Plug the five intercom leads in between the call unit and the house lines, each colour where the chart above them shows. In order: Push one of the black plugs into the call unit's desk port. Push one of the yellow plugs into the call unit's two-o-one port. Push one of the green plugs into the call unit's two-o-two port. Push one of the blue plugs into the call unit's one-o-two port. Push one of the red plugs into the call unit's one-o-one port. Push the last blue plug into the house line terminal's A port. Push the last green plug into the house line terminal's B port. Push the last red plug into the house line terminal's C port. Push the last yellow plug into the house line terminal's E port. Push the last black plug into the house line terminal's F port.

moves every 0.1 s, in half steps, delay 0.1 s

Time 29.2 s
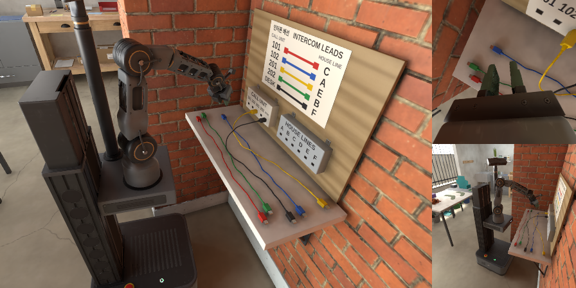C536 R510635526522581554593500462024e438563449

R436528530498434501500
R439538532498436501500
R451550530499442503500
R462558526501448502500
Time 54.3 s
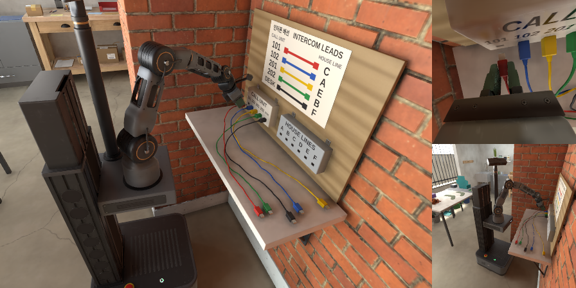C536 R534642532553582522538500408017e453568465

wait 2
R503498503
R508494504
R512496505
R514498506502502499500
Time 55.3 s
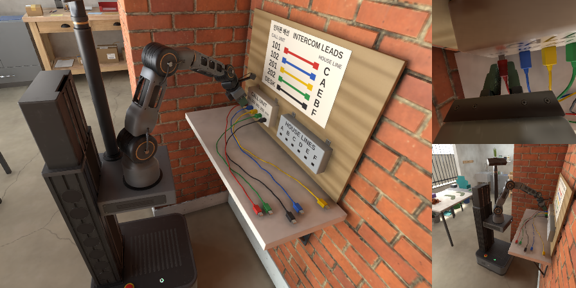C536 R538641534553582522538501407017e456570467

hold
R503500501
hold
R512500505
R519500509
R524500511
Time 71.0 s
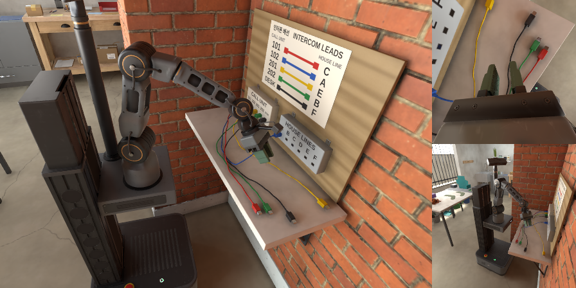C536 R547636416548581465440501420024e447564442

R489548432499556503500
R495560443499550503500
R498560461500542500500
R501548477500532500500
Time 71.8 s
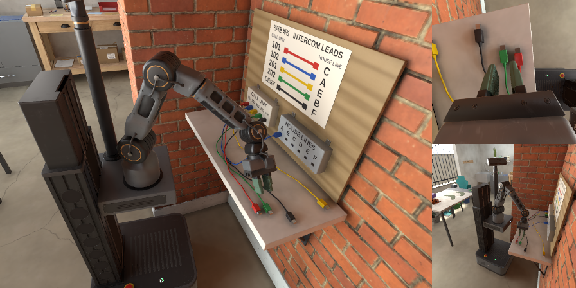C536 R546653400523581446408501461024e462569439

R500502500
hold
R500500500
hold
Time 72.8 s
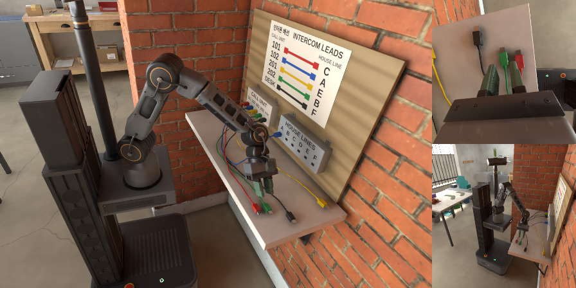C536 R547657398521581445407500464024e467571437

R508528485500502500500
R505524488
R502516493
R501508496
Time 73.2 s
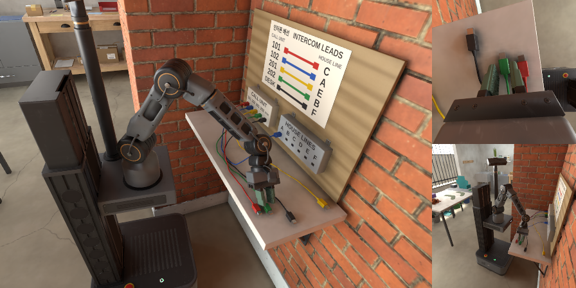C536 R549663395520581445406500466024e471574436

R501504497
hold
hold
hold
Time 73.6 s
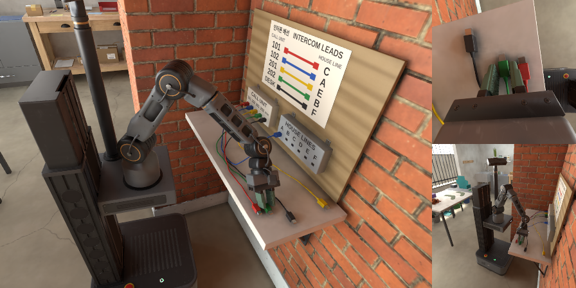C536 R549664395520581445406500466024e472574436

R499502503500500500476
hold
hold
hold
hold
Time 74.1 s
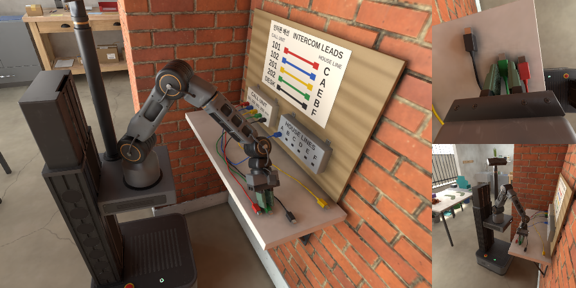C536 R549664395520581445406500466017e472574436

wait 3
R501472502500488500500
R504442507500474500500
R508424525500462500500
R516426545500454500500
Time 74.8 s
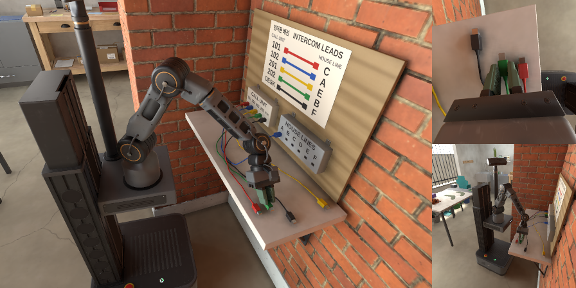C536 R549656396527581448411500454017e464570437

R517442555500446500500
R518462557500440500500
R520476565500436500500
R521478575500434500500
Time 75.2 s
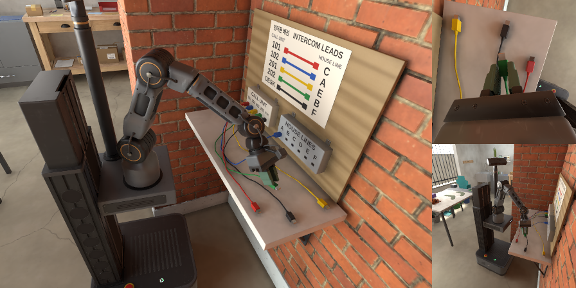C536 R553645408546581463437500423017e455566440

R520480579500434500500
R519482582502436499500
R517486583502436499500
R512490586500436500500
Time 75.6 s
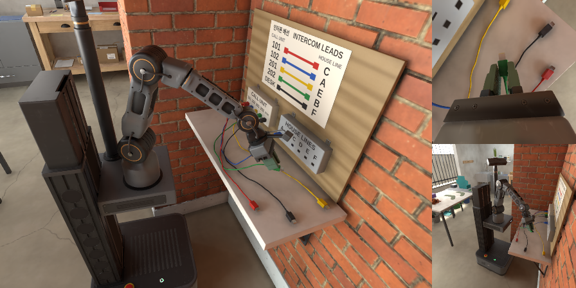C536 R557641425558581488479500402017e452565441

R508494600500438500500
R505498611500442500500
R506502599501448502500
R510506579501456502500
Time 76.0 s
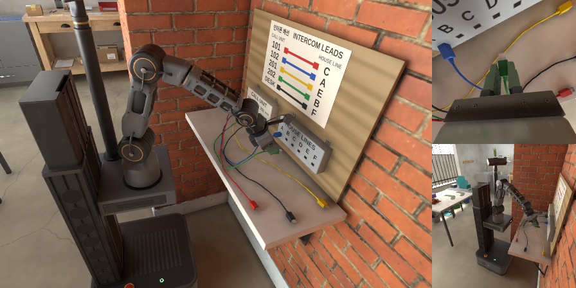C536 R558640446558581513522500403017e453565443

R522508556503474501500
R531508539
R525506521500498500500
R513504508
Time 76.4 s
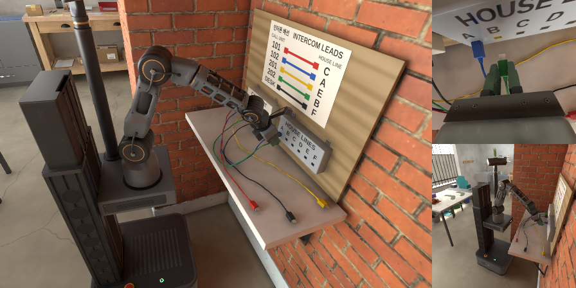C536 R563642457554581523538501407017e459567444

R505500503
hold
hold
hold
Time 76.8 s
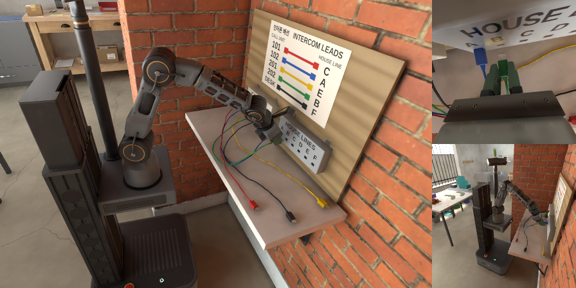C536 R564642458555581522538500407017e459568444

R504498501
R509494501
R512496505
R514498506
R517500507
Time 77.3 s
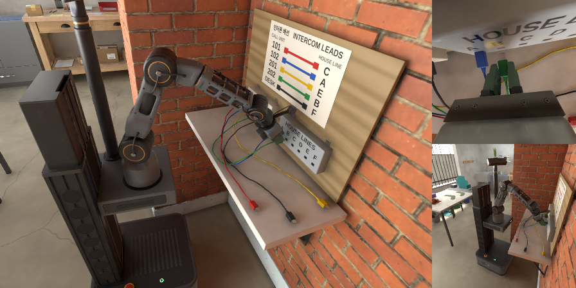C536 R566641459554581522538500407017e461568445

R517500507
hold
R505500503
hold
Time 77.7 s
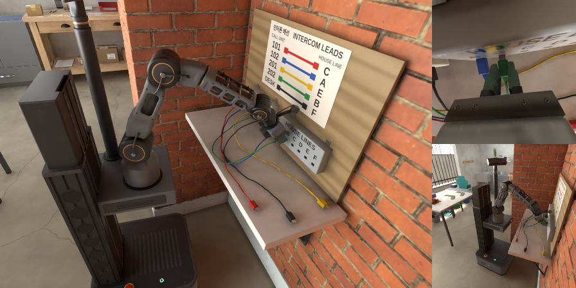C536 R569641460554581522538500407017e463569445

hold
R512500505
R521500508
R526500511
R526500511501500497500
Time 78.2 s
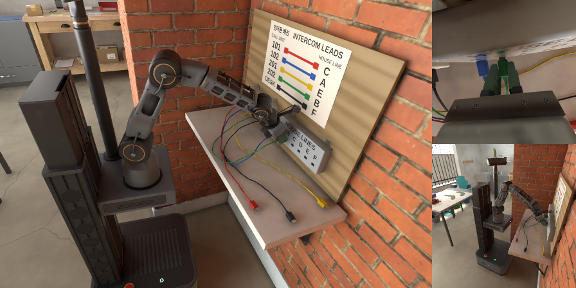C536 R570641460553582522538500407017e465570445

R526500511
R518500509
hold
hold
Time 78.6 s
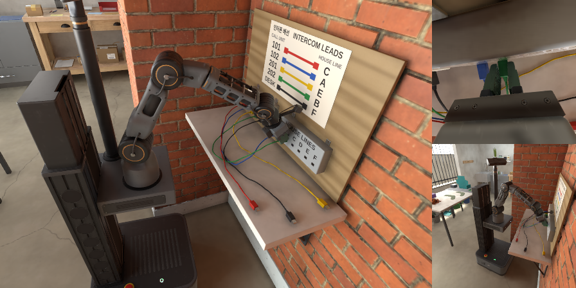C536 R571641460553582522538501407017e466570445

R511500507
R503500503
R501500502
R498500501
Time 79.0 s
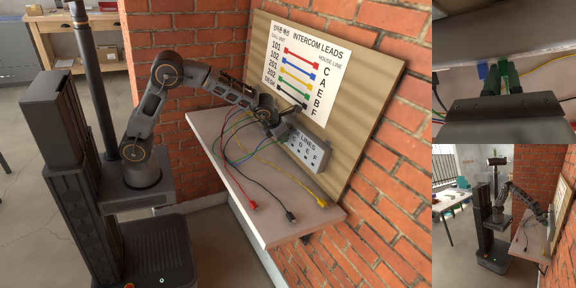C536 R571641460554581522538500407017e465570445

R498500501
hold
hold
R498500501500500500515
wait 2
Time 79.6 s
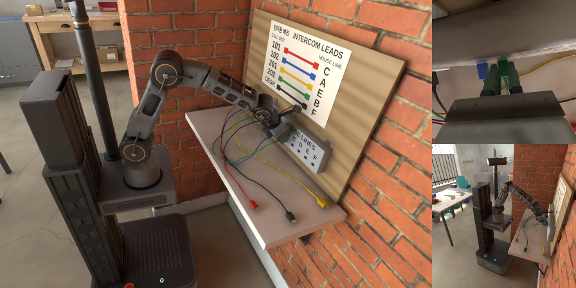C536 R571641460554581523538500407017e465570445

hold
hold
hold
hold
R498498501
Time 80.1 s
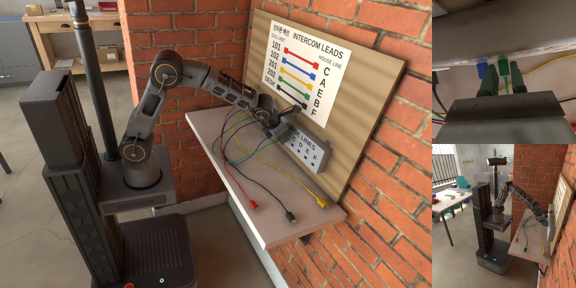C536 R571641460554581523538500407032e465570445

hold
hold
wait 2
R483478493
R465456482
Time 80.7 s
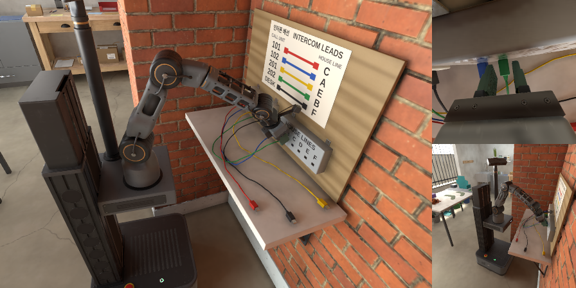C536 R569640460554581523538500407032e463569445

R448454462500506500500
R446470441500516500500
R451486431500536500500
R460498426500554500500
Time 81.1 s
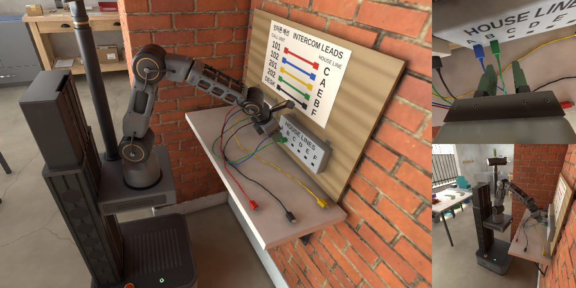C536 R558632449557581515525500403032e450565443

R462506418501564502500
R456510407501566502500
R453512402500566500500
R453512402498566501500
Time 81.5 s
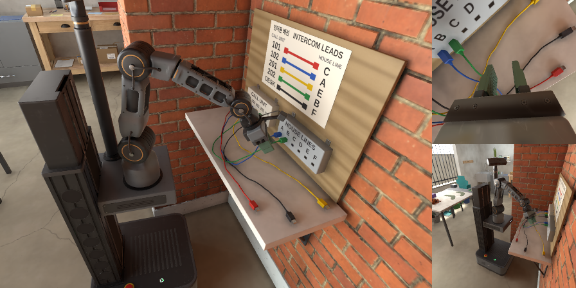C536 R549634430558581489479501402032e442563443

R454514407498566501500
R459516414500566500500
R465524421500566500500
R469534428499564503500
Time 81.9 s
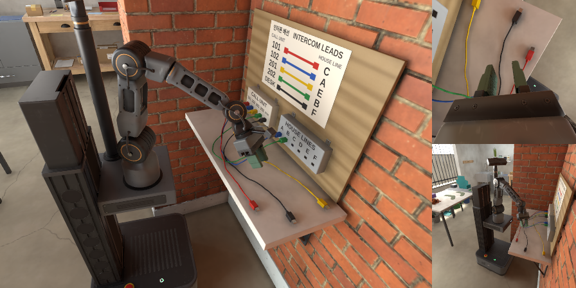C536 R541638412546581464436501423032e441563442

R479548438499558503500
R486560450500550500500
R495560464500542500500
R500548479498532501500
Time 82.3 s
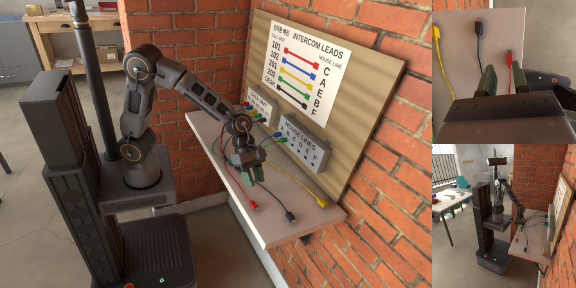C536 R537649401528582450412501452032e452565440

R501530491498520501500
R501514496500510500500
R499504498
R500502500
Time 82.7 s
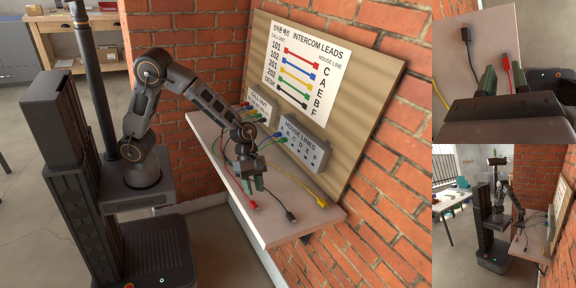C536 R537653399523581447408500461032e456567439

hold
hold
R498524501500492500500
R496546501500486500500
R499550496500488500500
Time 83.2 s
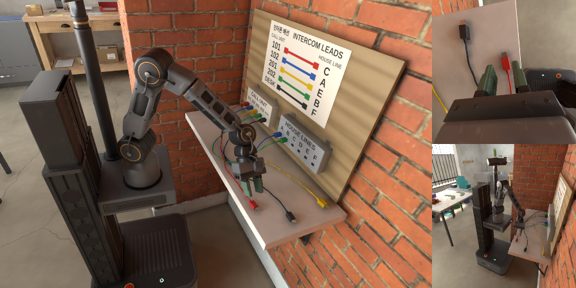C536 R537658399526581448410500456032e458567439

R501538491
R501524491
R503512495
hold
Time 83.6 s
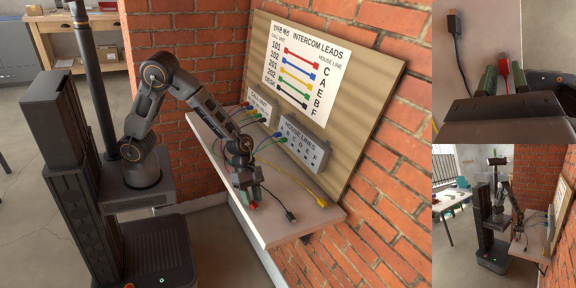C536 R538664398527581448411500454032e461568437

hold
R500500500
hold
hold
R500500500500500500468
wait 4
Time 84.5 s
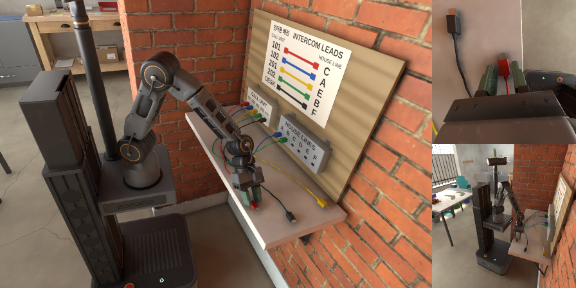C536 R538664398527581448411500454021e461569437

hold
hold
hold
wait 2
R503468501500488500500
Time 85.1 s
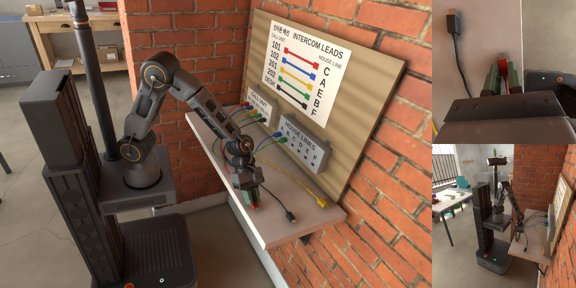C536 R538664398527581448411500454017e461569437

R506438506500474500500
R516422524500460500500
R528426542500450500500
R536442554500442500500
